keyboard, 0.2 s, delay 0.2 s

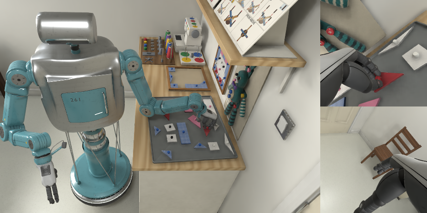R -397 940 483, 0 100 0, 32 0 -95, 96, tips 15 -12 123, 21 106 124, 4 106 125. L 330 931 875, 1 100 0, -97 1 -22, 7, tips 15 -35 125, 24 -58 125, 6 -56 126. Base. Camera 986, 4 67 74, 100 -6 0

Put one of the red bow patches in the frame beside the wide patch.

L> a15 r2 w50 q1 j1 x7
